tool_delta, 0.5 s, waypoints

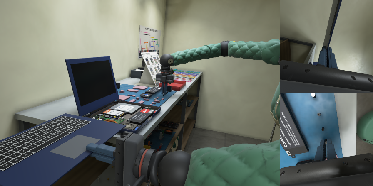R 175 311 1351, 0 100 0, 93 0 -37, 7. L -99 254 456, -93 0 37, 0 -100 0, 3. Base. Camera 343, 1 23 97, 100 -6 0

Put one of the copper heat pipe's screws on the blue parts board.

R501500500500500500515 L500501500499500500497 B500500500
